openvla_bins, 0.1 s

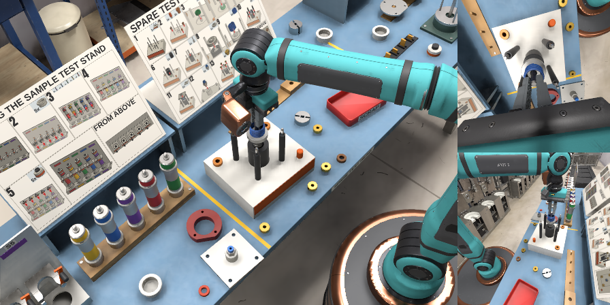R 71 -83 1279, 7 59 80, 65 58 -49, 11. Camera 1216, -7 -59 -80

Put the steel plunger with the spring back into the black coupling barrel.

129 132 133 128 128 128 0
